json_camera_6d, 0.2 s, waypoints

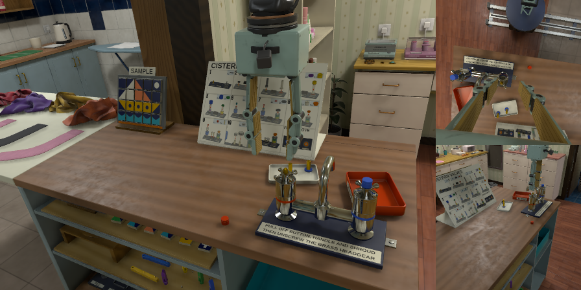R 119 -1 698, 9 88 46, -89 -14 44, 63. Camera 1399, -10 -88 -46
{"arm": {"position": [0.119, -0.001, 0.698], "rotation": [-0.453, 0.449, -0.770, -0.887, -0.142, 0.439], "gripper": 0.063}}

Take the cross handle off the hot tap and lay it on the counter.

{"arm": {"position": [0.144, 0.010, 0.704], "rotation": [-0.454, 0.450, -0.769, -0.886, -0.133, 0.445], "gripper": 0.063}}
